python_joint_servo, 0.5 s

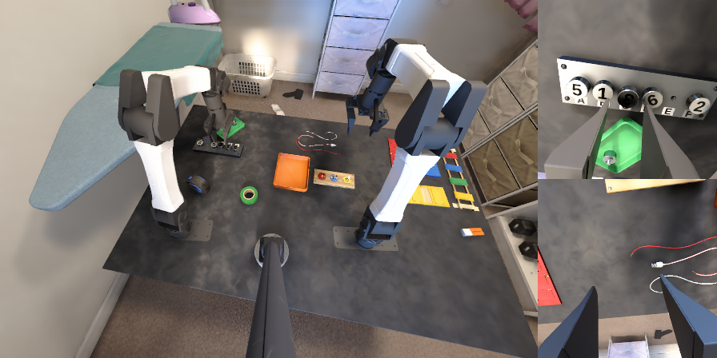R joints 0 25 73 82 90 2, 399 -296 867, 1 1 -100, 3 100 1, 75. L joints 12 27 88 63 90 2, 404 223 787, 4 -1 -100, 18 98 0, 42. Camera -94 3 1368, 50 3 -87, 5 -100 0
right.servo_j([0.002, 0.429, 1.276, 1.426, 1.564, 0.036])
right.gripper.move(0.075)
left.servo_j([0.214, 0.470, 1.530, 1.106, 1.568, 0.035])
left.gripper.move(0.042)

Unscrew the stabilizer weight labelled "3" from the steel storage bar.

left.servo_j([0.327, 0.400, 1.654, 1.063, 1.568, -0.979])
